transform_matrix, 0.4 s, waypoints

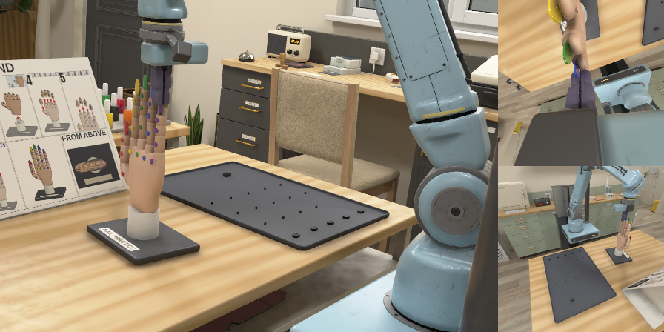R 516 159 268, -1 -3 -100, -20 -98 3, 1. Base. Camera -269 901 466, 60 -75 -27, -76 -64 10
matrix: 0.980 -0.200 -0.009 0.516 -0.200 -0.979 -0.033 0.159 -0.003 0.034 -0.999 0.268; gripper: 0.001
base: 0.000 0.000 0.000

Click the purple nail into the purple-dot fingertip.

matrix: 0.986 -0.166 -0.007 0.516 -0.166 -0.986 -0.033 0.159 -0.002 0.034 -0.999 0.260; gripper: 0.000
